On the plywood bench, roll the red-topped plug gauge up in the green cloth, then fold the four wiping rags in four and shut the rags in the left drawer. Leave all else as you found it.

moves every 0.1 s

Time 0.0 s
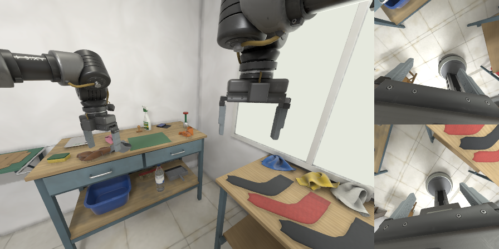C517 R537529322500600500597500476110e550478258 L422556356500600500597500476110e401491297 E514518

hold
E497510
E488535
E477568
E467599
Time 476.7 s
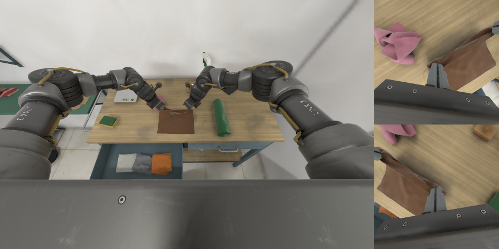C559 R502658379476594524570500572002e566567332 L459659378523594524572500430002e400567325 E500559

R500502502 L499502503
R500501501
hold
L500500500
hold
hold
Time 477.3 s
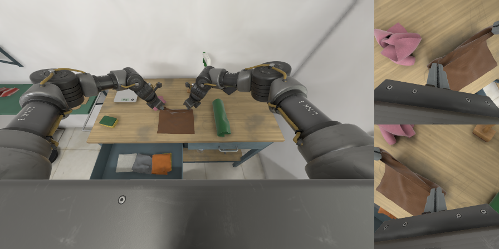C559 R502659380476594524570500572002e566567332 L459659379524594524572500430002e401568325 E500559

hold
R500500497 L500500497
R500500494 L500500495
R501501490 L500501490
R501502486 L501501486
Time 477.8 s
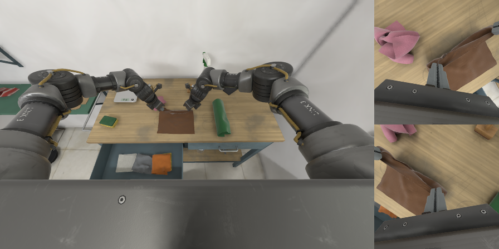C559 R502659377476594524570500572002e567567332 L460660376524594524571500430002e400568324 E500559

R501504482 L501503482
R500505480 L500504481
R500507480e508503499 L500507480e491503495
R500508480e507503499 L500509481e492504495
R501511481e506506498 L500511481e493506495
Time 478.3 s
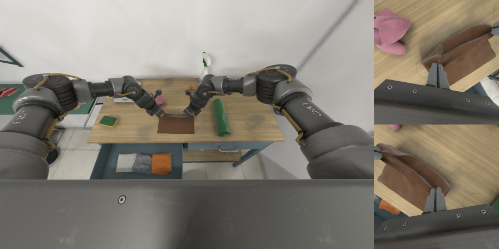C559 R502662367476594524570500572002e571569332 L460663367524594524572500430002e396570322 E500559

R501513482e505509497 L501512482e494508495
R501513483e504510497 L501513482e495509495
R500513483e504510497 L500513484e495509495
R500511485e503508497 L500512485e496508495
R500511485e503508497 L500511487e496508495
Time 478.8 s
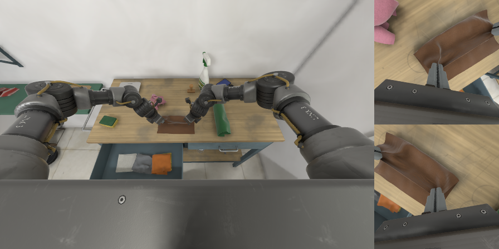C559 R503669359476594524570500572002e573574330 L460669359524594524572500430002e393575320 E500559

R501510487e502508497 L500510487e497507496
R501511487e502508497 L500511487e497508496
R501511488e502508497 L500511488e497507496
R500511488e501508497 L500511488
R500510489e501506498 L500510489
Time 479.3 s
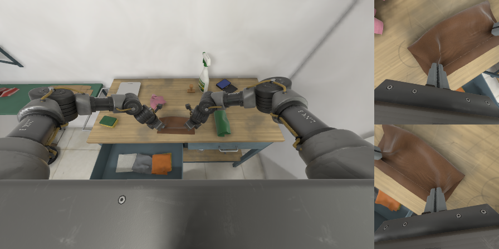C559 R503674353476594524570500572002e574578329 L460675352524594524571500430002e392579318 E500559

R500509491e501506498 L500508491
R501506494 L500506494
R501504496 L500504497
L500502498
R500501499
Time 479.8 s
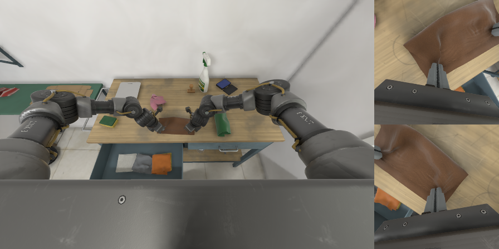C559 R503677350476594524570500572002e574580328 L460677350524594524571500430002e392580317 E500559

hold
hold
R500500499
R501500498 L499500499
R501500496 L499500498
R501500495 L499500497
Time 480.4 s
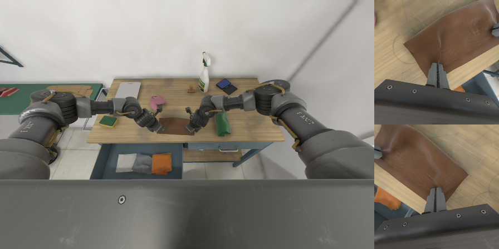C559 R503677349476594524570500572002e574581328 L460677350524594524571500430002e392581316 E500559

R501500494 L499500496
R502501494 L499501496
R502502495
R501502497500500500510 L499502499500500500507
R501501499500500500507
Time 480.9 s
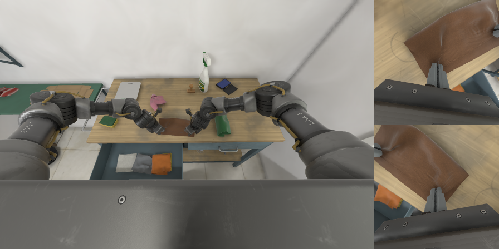C559 R503677347476594524570500572002e575581328 L460677348524594524571500430005e391581316 E500559

hold
hold
R499500499500500500506 L500499500501500500506
hold
L500500500500500500500
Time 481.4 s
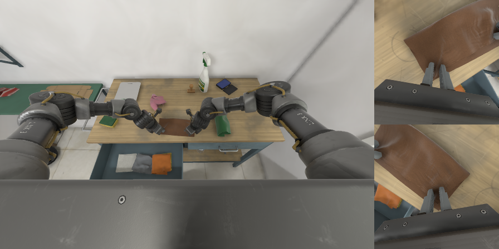C559 R503677347476594524570500571015e575582328 L460677348524594525571500430015e390581315 E500559

hold
R500500500500500500507 L501500500500500500507
hold
R500499500500500500507 L500499500500500500506
hold
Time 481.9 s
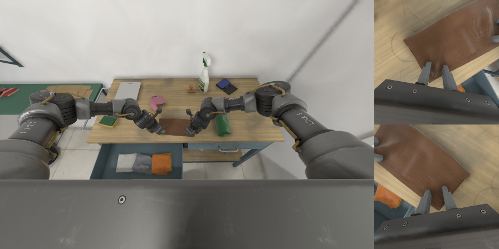C559 R503677347476594524570500572029e575582328 L460677349524594524571500430028e391581316 E500559

R500499500500500500506 L500499500500500500507
hold
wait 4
R500499499 L500498500
R500497499 L500496499
R501495499 L500493499
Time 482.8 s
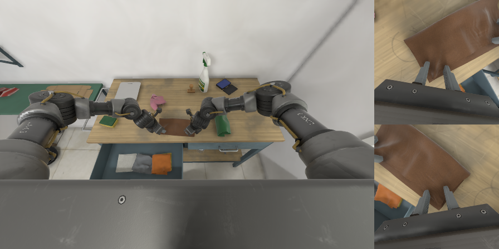C559 R503677347476594524570500572035e575581328 L460677348524594524571500430035e391581316 E500559

R501492499 L500491498
R501489499 L500488499
R501486499 L501487499
R502484500 L502487500500499500500
R505481501e506485504 L503488501499496501506
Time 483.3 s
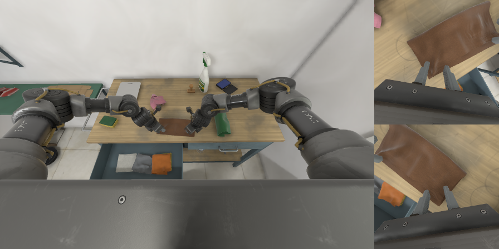C559 R504671347476594524570500571035e577578329 L460671348524594525572500430035e389578316 E500559

R510478503e510482504 L508488503498491501500
R515475504e515478504 L514488504497487502500
R518475505 L517490505497484503500
R520475506 L517492505496482503506
R519475506 L518495505496482503500e533496515
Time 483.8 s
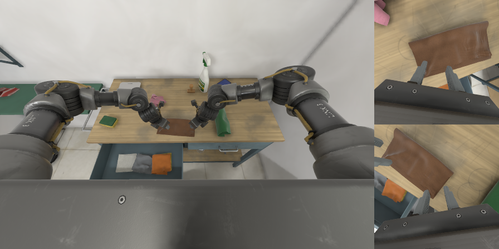C559 R511659349476594524570500571035e584568330 L466666350515596525586500448047e399576322 E500559

R518474507 L517497505496483502500e534497513
R517474507 L517500506496484502500
R517474508 L517502506496484501507
R516474508 L518504506496485501500
R516475509 L518505506497485501500
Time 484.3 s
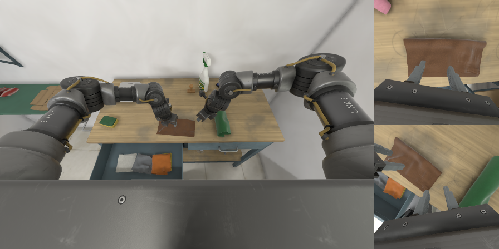C559 R520646352476594524570500571035e594558329 L475666353506598520597499475054e415576327 E500559

R514477509 L517506506497487501500
R513481508 L514507505498489501500
R509485506 L510506504498492501500
R505490504 L507505503499495501500
R502496502
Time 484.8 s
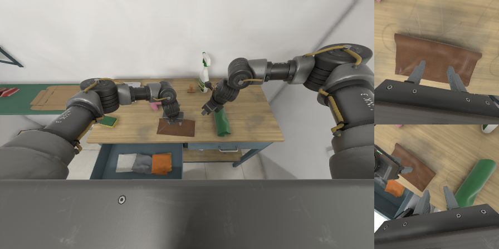C559 R525638356476594524570500571035e599552328 L481669355501598517600500491054e426579328 E500559

L500501501500499500500
hold
R500500499
hold
hold
L500501499
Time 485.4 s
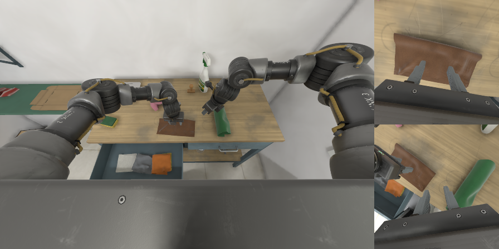C559 R526637356476594524570500572035e599552328 L481669356501599517600500493054e427579328 E500559

L500504499
L500508499
L500511500
L500513500
L500513499
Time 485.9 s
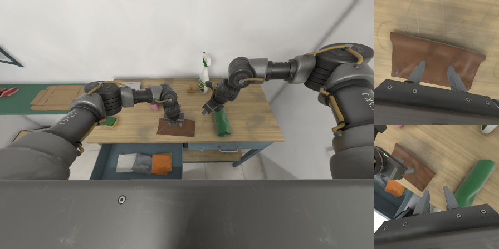C559 R526637356476594524570500572035e599552328 L481674356501599517600500493054e427582327 E500559

L500511499
L500509499500499500500
L500506499
L500503500
hold
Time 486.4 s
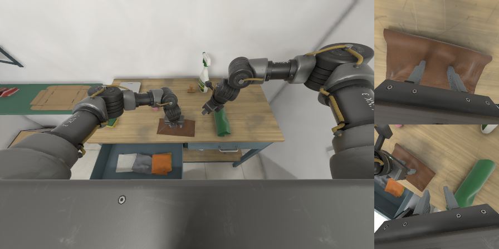C559 R526637356476594524570500572035e599552328 L481678355501599517600500494054e428584326 E500559

hold
hold
L499501500
L499502500
L500503499
L500503500
